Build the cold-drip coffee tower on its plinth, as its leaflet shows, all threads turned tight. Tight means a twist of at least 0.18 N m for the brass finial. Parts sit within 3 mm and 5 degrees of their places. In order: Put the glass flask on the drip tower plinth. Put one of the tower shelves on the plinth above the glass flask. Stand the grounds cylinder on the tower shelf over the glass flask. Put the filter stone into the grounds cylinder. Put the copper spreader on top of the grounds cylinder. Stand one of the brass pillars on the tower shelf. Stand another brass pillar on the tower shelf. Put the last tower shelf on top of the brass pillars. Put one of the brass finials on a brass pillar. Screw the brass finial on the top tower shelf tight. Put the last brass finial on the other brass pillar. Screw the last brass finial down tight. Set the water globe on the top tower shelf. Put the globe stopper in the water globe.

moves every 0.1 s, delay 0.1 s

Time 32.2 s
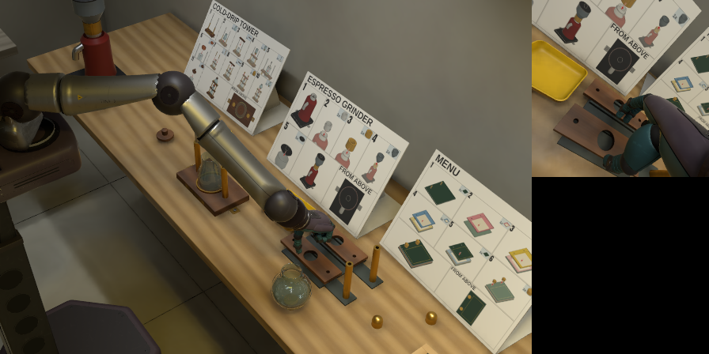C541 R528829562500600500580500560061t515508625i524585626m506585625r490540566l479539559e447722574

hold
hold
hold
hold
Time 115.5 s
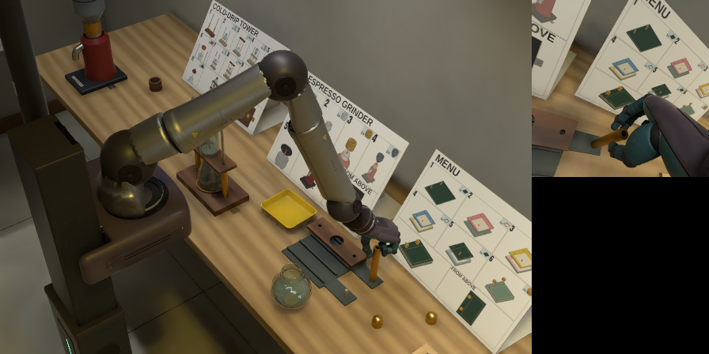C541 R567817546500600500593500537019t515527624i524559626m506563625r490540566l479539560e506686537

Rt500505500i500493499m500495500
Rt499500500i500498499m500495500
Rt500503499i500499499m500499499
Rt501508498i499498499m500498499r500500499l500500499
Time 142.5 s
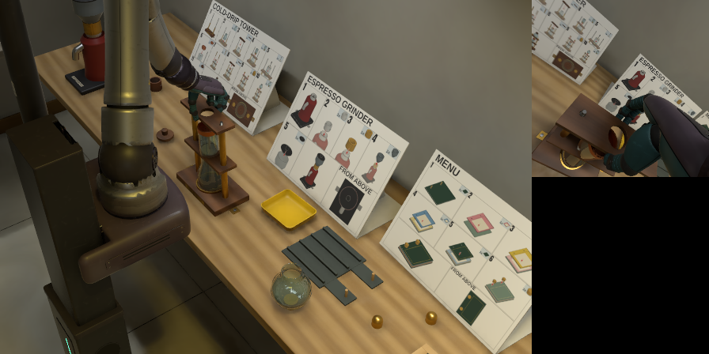C541 R459776634501600500580499559052t515510624i524578626m506578625r490543556l478541551e431650567

hold
Rt500522497i500489498
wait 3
Rt500516499i499492499m500492499
R500499498t500506500i500497500m500497500
Rt500499500i500501500m500501500
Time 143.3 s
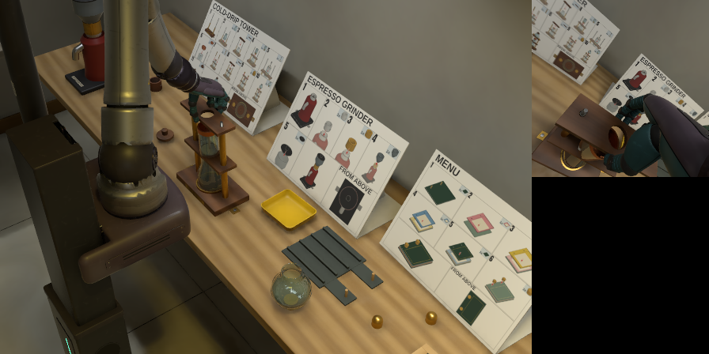C541 R459777634501600501580499560052t515510624i524577625m506578625r490543556l478541551e431651568

Rt500497500i500503500m500503500
Rt500495500i500505500m500505500
Ri500509500m500508500r500498504l500500503
Rt500499500i500506500m500506500r500499504l500499503
Rt500502500r500498507l501498506
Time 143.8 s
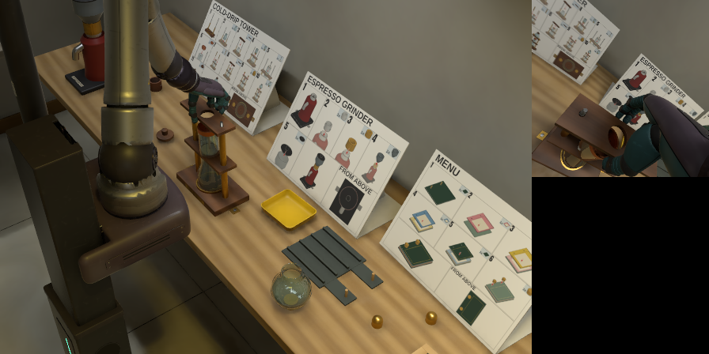C541 R459777634501600501580499560065t515504624i524585626m506585625r490542558l478541552e431651568

R499492499l500499503
R499479499t500502500i499500500r500500504
R500462497r500500502l500500502
R501446494r500500502
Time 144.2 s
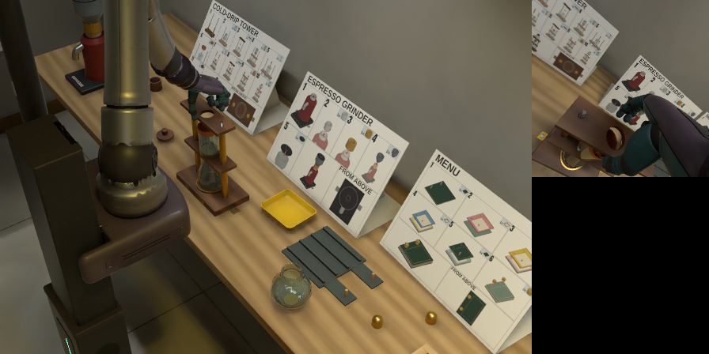C541 R459773634501600501580499560065t515507624i524586625m506587625r490541563l478540556e431650566

R502438486500501500500r500500502
R503435477500503500500r500500502l500500502
R505443463500507500500
R508456450500512501500
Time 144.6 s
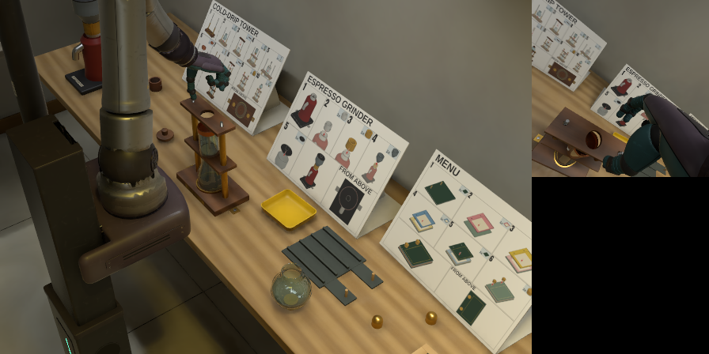C541 R460754629501600501581499558065t515507624i523587625m506587625r490541566l478540559e433642549

R511473439500517501500l501500501
R513489434500521501500
R516500434499524500500
R520506438499525500500
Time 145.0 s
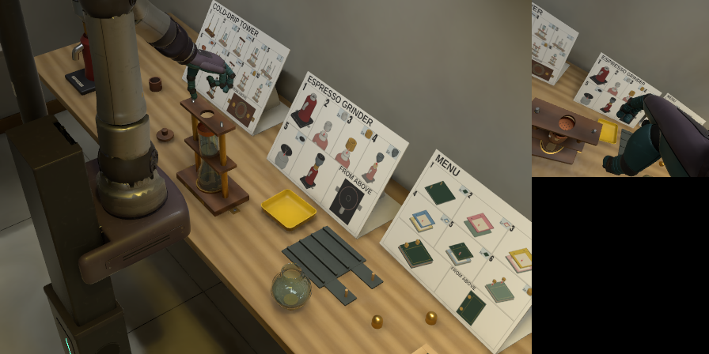C541 R463745613500600502589499545065t515507624i523587625m506587625r490541566l479539560e431638528

R525508443499526500500
R529508447499526500500
R533508449500526500500
R536508449500525500500
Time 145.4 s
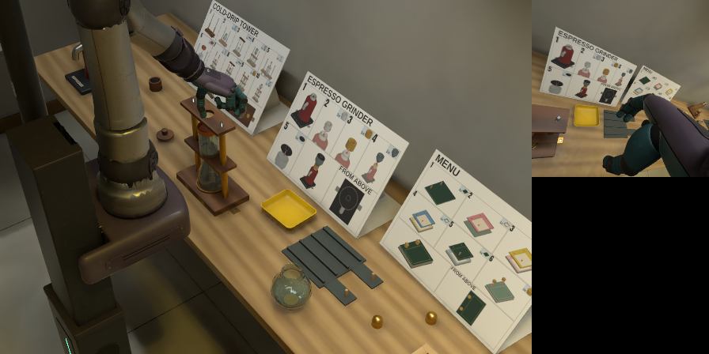C541 R472747592500600501599500514065t515507624i523587625m506587625r490541566l479539560e429638520

R541509449500525500500
R545509448499524500500
R548510448499522500500
R551510449499519500500
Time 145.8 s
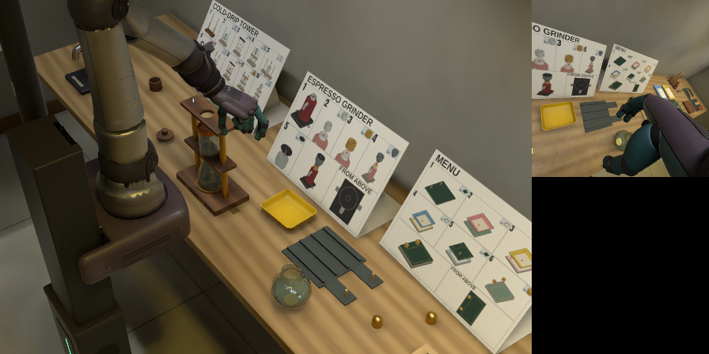C541 R486750575500600501599500485065t515507624i523587625m506587625r490541566l479540560e429638519

R553509450500515500500
R555509451500510500500
R556509452
R556509452
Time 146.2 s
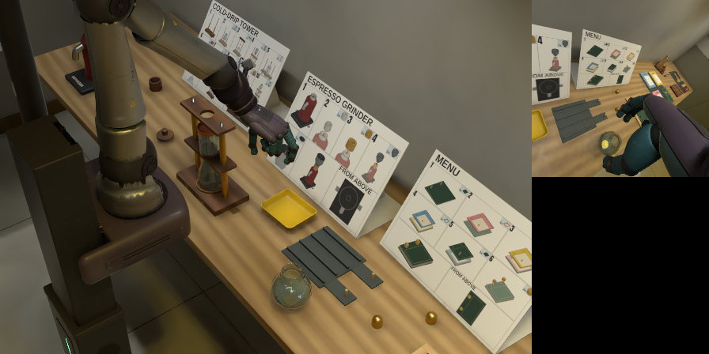C541 R502753561499600501595501470065t515507624i523587625m506587625r490541566l479540560e431638524

R557508453500497499500
R557508453500494499500
R557510453499491499500
R556512453499490499500
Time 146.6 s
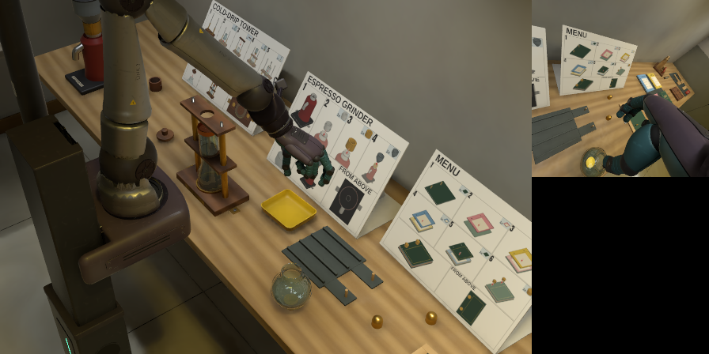C541 R521756546499600501596501471065t515507624i523587625m506587625r490541566l479540560e438639531

R556516455500489499500
R555520455500489499500
R553527457500491498500
R551533459500493498500
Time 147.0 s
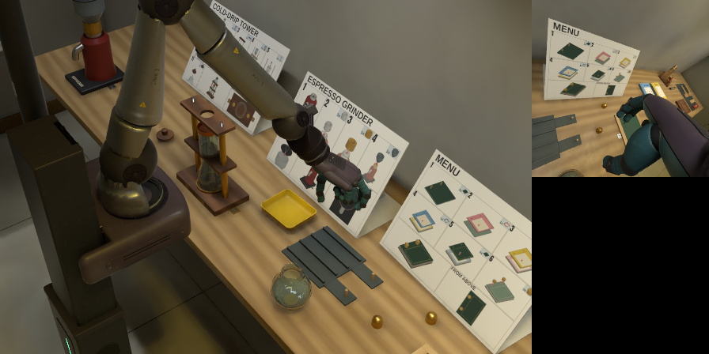C541 R542763530499600500599501483065t515507624i523587625m506587625r490541566l479540560e455642533

R546541463
R541549467
R535556472
R529562478500500499500
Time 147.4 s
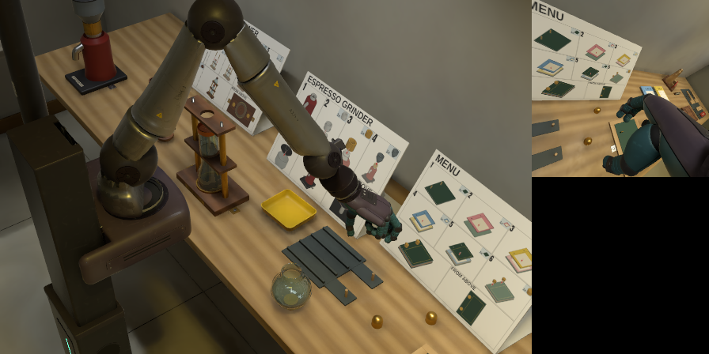C541 R556774519500600500599500487065t515507624i523587625m506587625r490541566l479540560e477652528

R523565483500501499500
R517569488
R511571492500501499500
R507572496
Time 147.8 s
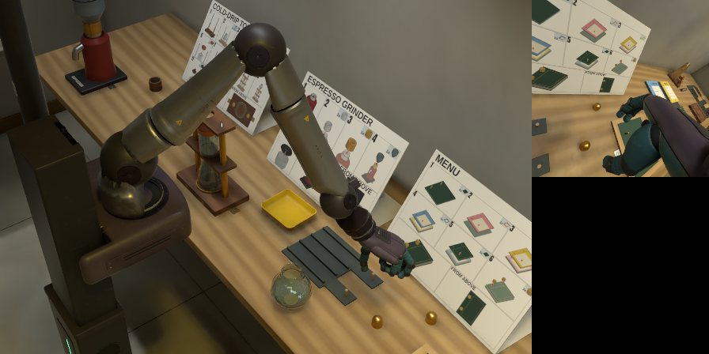C541 R565799512500600500599500486064t515507624i523587625m506587625r490541566l479540560e496669533

R503570499
R501566501
R499557501
R499545501
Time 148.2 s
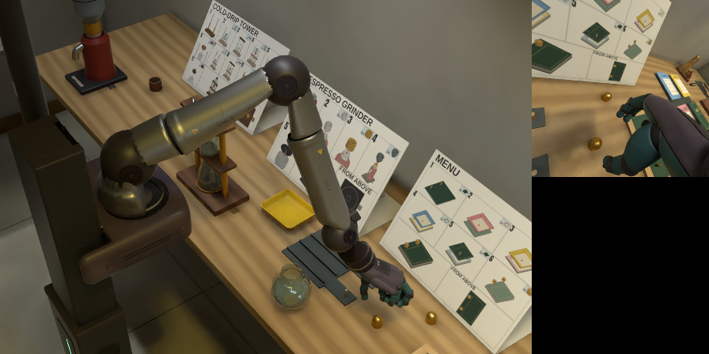C541 R567822511500600500599500486064t515507624i523587625m506587625r490541566l479540560e508690540

R499530501
hold
hold
R499501500
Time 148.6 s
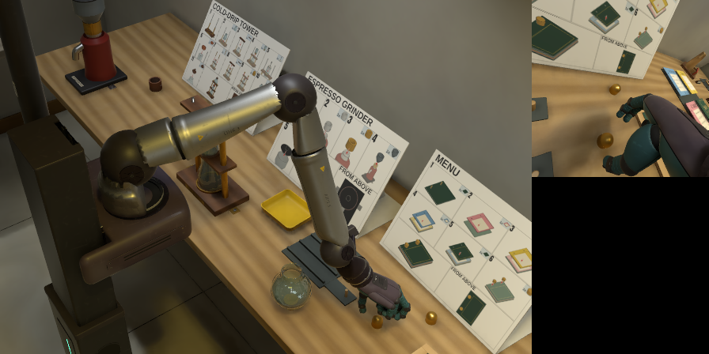C541 R567831511500600500599500486064t515507624i523587625m506587625r490541566l479540560e512702543

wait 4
R498499500
hold
hold
hold
R499510501t500505500i500495500m500495500
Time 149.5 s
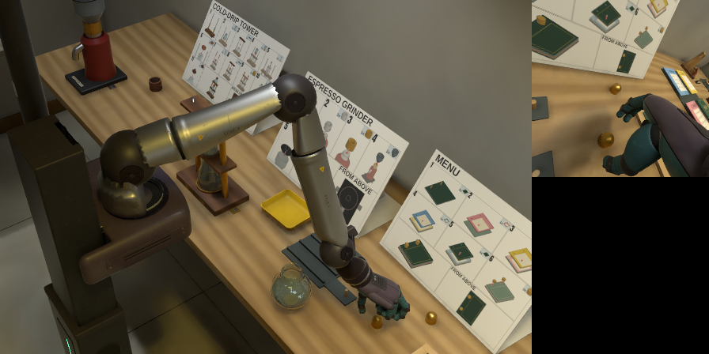C541 R566832511500600500599500486064t515507624i523587625m506587625r490541566l479540560e512703543

R499521501500500501500
R499527501m500495500
R500524500t500504500i500495500m500495500
R499516500t500504500i500495500m500495500
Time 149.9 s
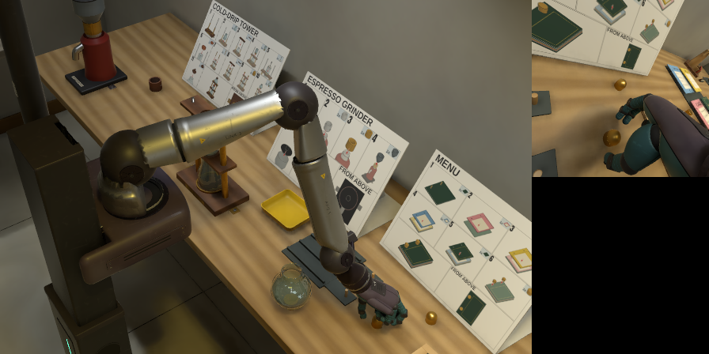C541 R566837511499600500599501486056t515511624i523582625m506582625r490541566l479540560e513707543

Rt500504500i500495500m500495500e500510507
Rt500504500i500495500m500495500
Rt500504500i500495500m500495500
Rt500504500i500495500m500495500
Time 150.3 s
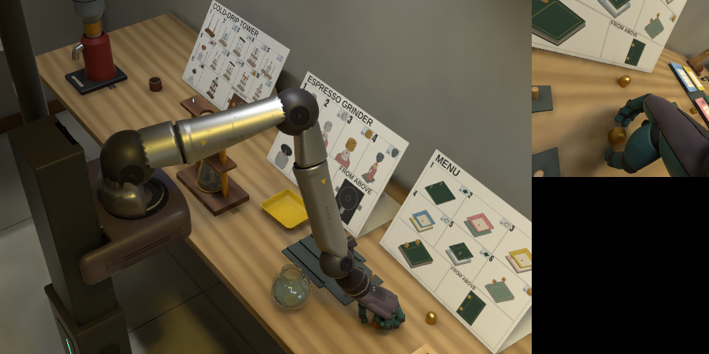C541 R566841512499600500599501486044t515516624i523575626m506575625r490541566l479540560e513712544

Rt500504500i500495500m500495500
Rt500504500i500495500m500495500
Rt500504500i500495500m500495500
Rt500505500i500495500m500495500
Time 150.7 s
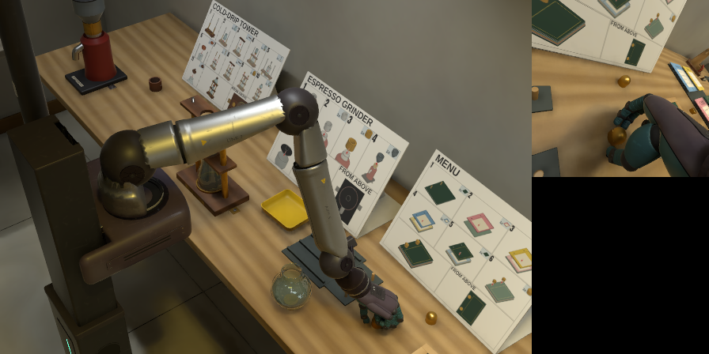C541 R566841512499600500599501486033t515521624i523569626m506569625r490541566l479540560e513712545

Rt500505500i500495500m500495500
Rt500505500i500495500m500495500
Rt500505500i500495500m500495500
Rt500505500i500494500m500495500
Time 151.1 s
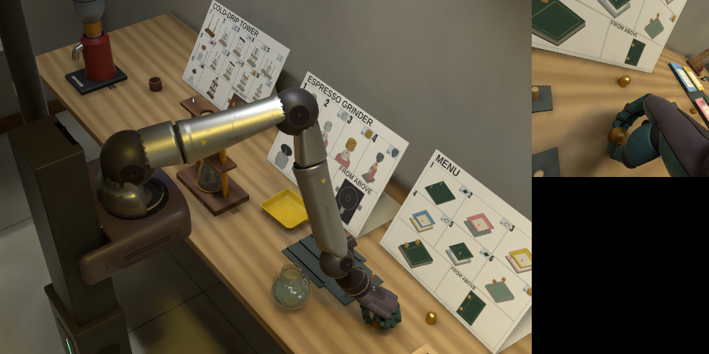C541 R566841512499600500599501486022t515526625i523563626m506563626r490541566l479540560e513712545

Rt500503499i500498499m500498499
Rt500510497i499496498m500496497r500500498l500500498
Rt501517495i499494497m500494496r500500497
Rt501519495i499492498m500492497l500500497
Rr500500497
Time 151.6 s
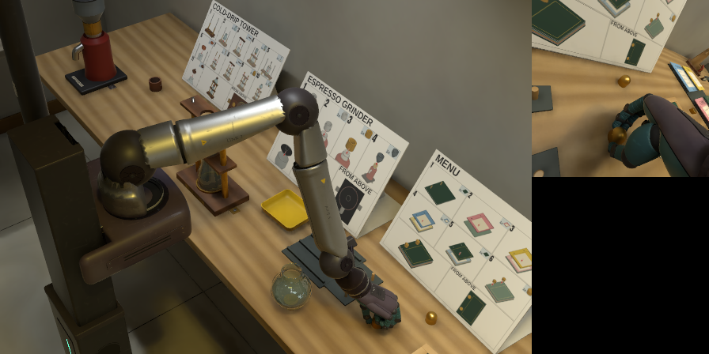C541 R566841512499600500599501486019t515527624i523562625m506562625r490541565l479540558e513712545

Ri499491497r500500497l501501498
Rt502516495m499491496r500500497l501501498
R499494500r500500497l501501498
R499484500
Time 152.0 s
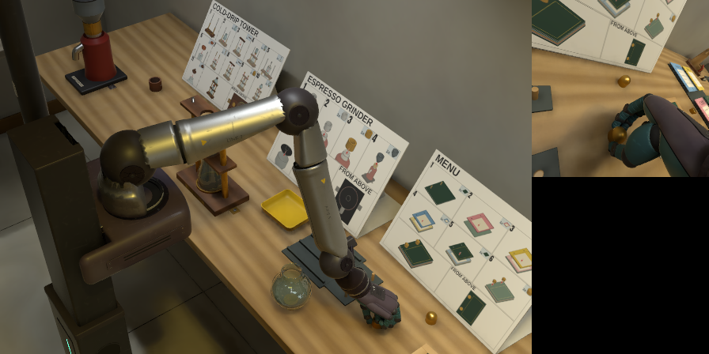C541 R566841512499600500599501486018t515528624i524561625m506562626r490541561l479540556e513712545

R495472507500498500500t502517495r500500497l500500498
R489463517500495500500
R481459531500490500500
R474461543500486500500r500501498l500501498
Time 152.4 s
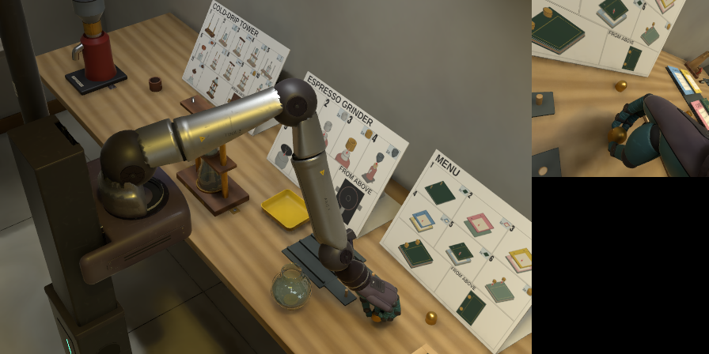C541 R565834513499600500599501488018t515528624i524561625m506562625r490540558l479541553e512705546

R469465551500484500500
R466469556500483500500
R465472557500482500500r499501499e472470532
R464475558500481500500e470472531
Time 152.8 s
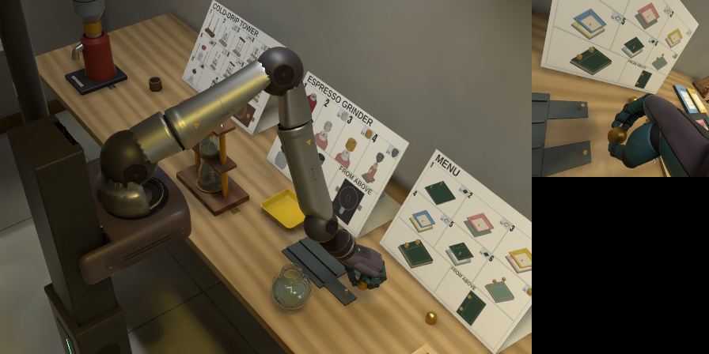C541 R556822529500600500600500505018t515528624i524561625m506562625r491541557l479542551e504691554

R464476558501481500500e469473528
R463477559501481500500
R464477559501482501500
R464477559500482501500
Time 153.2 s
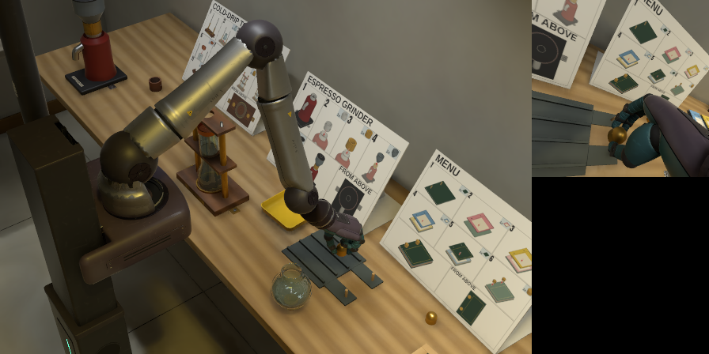C541 R545815546500600500597500523018t515528624i524561625m506562625r490542556l478542551e493682564

R464477559500482500500
R464476558500481500500
R464476558501481500500e464475511
R464476558501481501500
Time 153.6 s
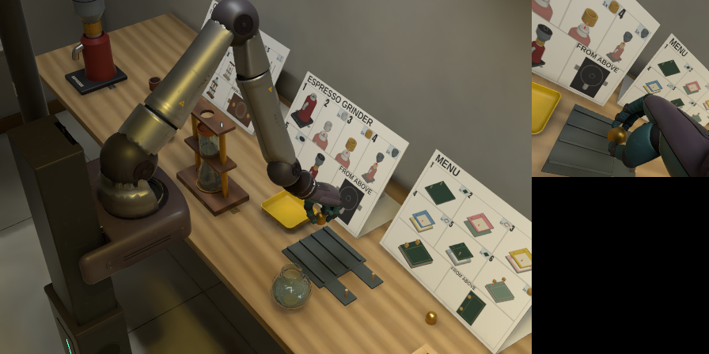C541 R531806568500600499589500546018t515528624i524561625m506562625r490542556l478542551e481673570

R464477558501481500500
R464477558500481500500
R464477558500481500500
R465476558500482500500
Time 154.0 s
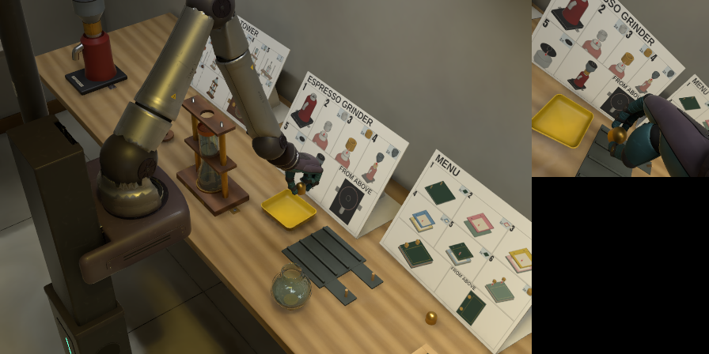C541 R519799587500600500577500564018t515528624i524561625m506562625r490542556l478542551e469665572

R465476558500482500500
R464476558501481500500e479484493
R463477557501481501500e484486491
R463476557501481501500e490488489
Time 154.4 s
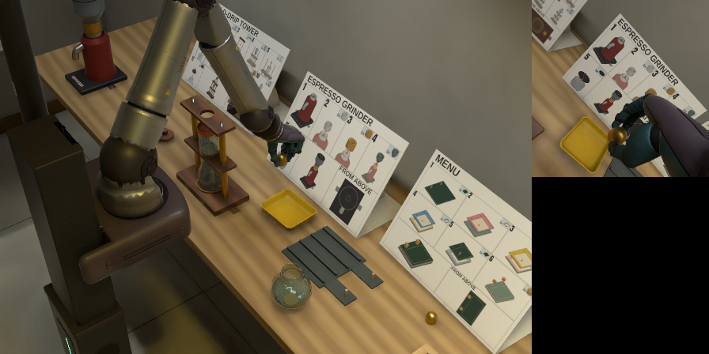C541 R507791607500600499562500579018t515528624i524561625m506562625r490542556l478542551e460659570

R462476556500481500500e497490486
R461475555500481500500e505492484
R459475553500481500500
R456475551501480500500
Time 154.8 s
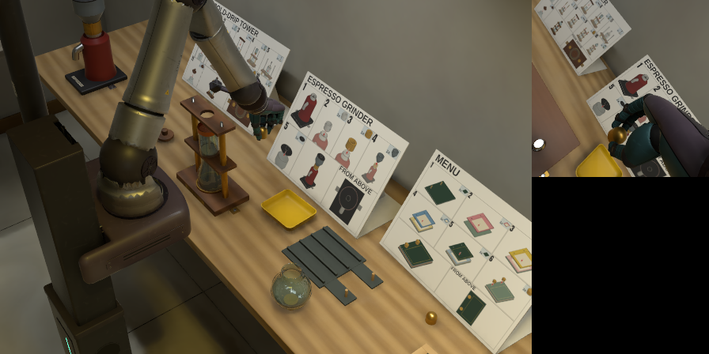C541 R494784626500600499543500590018t515528624i524561625m506562625r490542556l478542551e458655566

R454474547501480500500
R450473543501479500500
R446472534501479500500
R440472524501480501500
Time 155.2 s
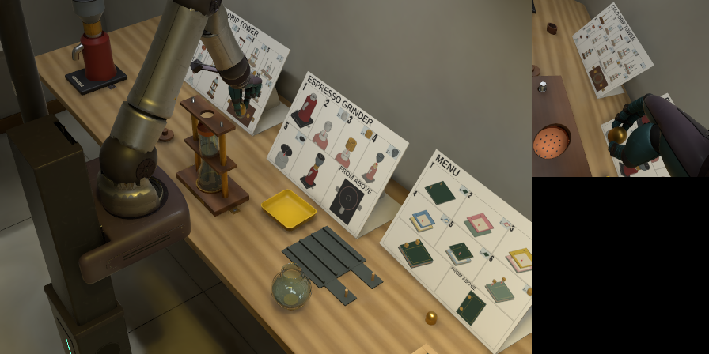C541 R479776642501600499521501598018t515528624i524561625m506562625r490542556l478542551e467655560

R437474513501481501500
R438478504500482501500
R447486498500485500500
R459495496500489500500
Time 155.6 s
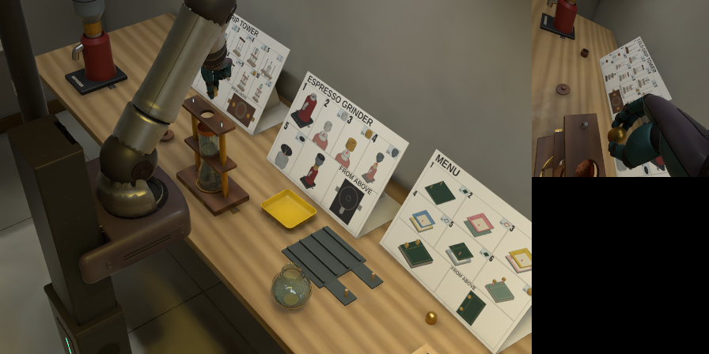C541 R461768648500600500501500600018t515528624i524561625m506562625r490542556l478542551e472656556

R473501496500493501500
hold
hold
hold
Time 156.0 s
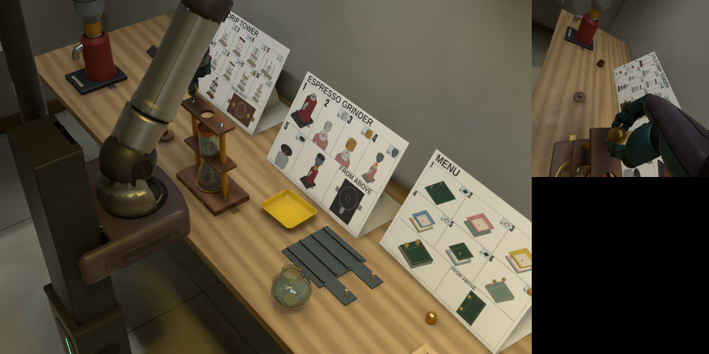C541 R448766648500600500489500599018t515528624i524561625m506562625r490542556l478542551e471656556

R499499499
Rt503517495i497491497m501492497r500501499
R499500499
R500503498501500499500
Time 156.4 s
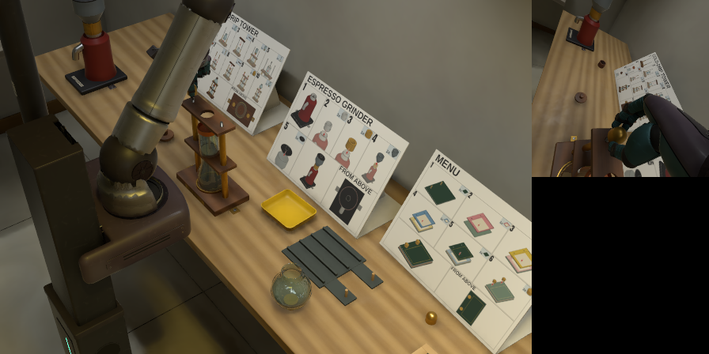C541 R448767648500600500488500599018t516528624i524561625m506562625r490542556l478542551e471656556

R500506498
R500509498
R500510498
R500511498
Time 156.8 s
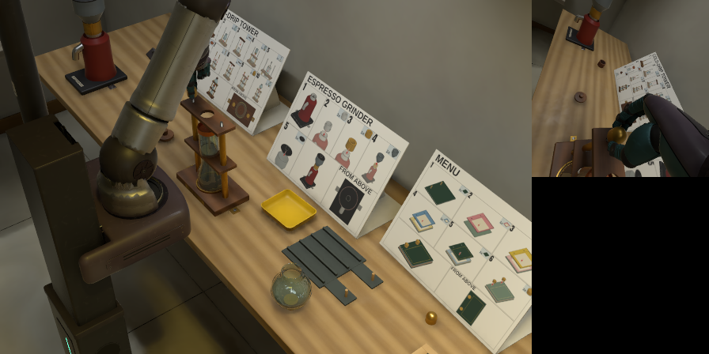C541 R448769648501600500488500599019t517528624i523562625m507561625r490543556l478542551e469656558

R500510498
R499507498
hold
hold
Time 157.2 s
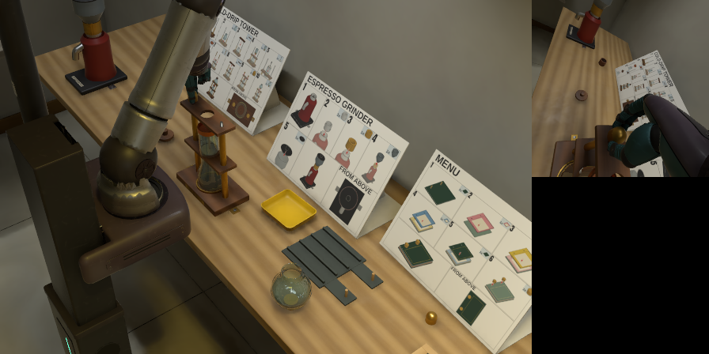C541 R448772647500600500488500599019t517528624i523562625m507561625r490543556l478542551e466656561

Rt500517495i499491497m499493497
hold
hold
R499501499500506500500
R499502498500513500500
